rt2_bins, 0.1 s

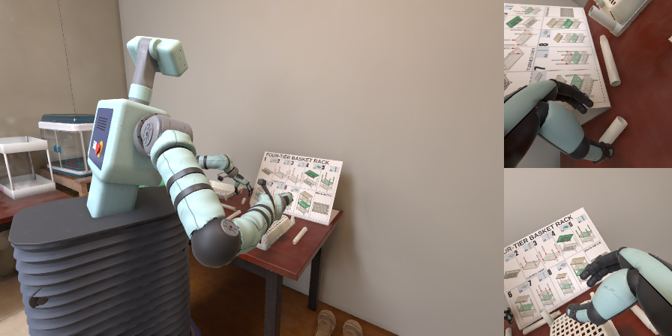R 491 -253 785, 37 88 -31, 92 -39 1, 36, tips 13 15 104, 20 64 105, 5 64 106. L 621 117 666, 20 16 -97, -64 77 0, 55, tips 13 -6 104, 20 -73 105, 5 -73 105. Base. Camera -140 -850 1109, 63 74 -24, 77 -64 2

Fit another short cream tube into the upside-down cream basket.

0 128 128 128 128 128 128 140 128 128 128 128 128 128 128 128 128 128 128 123 128 128 128 114 128 126 128 128 130 128 128 130 128 128 128 128
